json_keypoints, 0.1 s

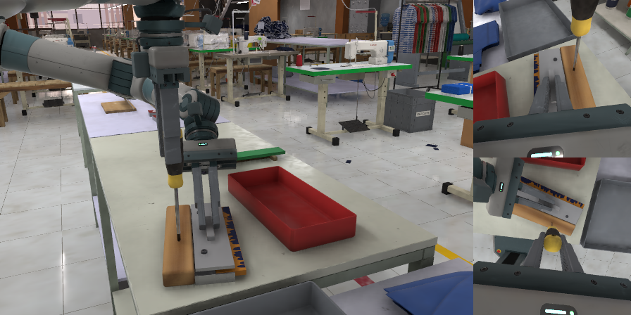R 490 -332 191, 0 -1 -100, 3 -100 0, 31. L 555 -310 46, -15 -75 -65, -98 20 0, 13. Base. Camera 384 -969 389, 31 90 -31, 94 -33 -2
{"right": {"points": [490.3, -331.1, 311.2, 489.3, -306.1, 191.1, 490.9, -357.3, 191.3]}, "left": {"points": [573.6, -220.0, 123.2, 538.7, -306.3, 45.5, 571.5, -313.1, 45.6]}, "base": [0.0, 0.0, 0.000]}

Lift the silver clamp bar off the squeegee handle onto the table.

{"right": {"points": [490.3, -331.7, 306.1, 489.6, -321.8, 186.1, 490.3, -341.8, 186.1]}, "left": {"points": [574.1, -219.5, 126.6, 545.9, -307.4, 49.3, 565.5, -311.4, 49.3]}}
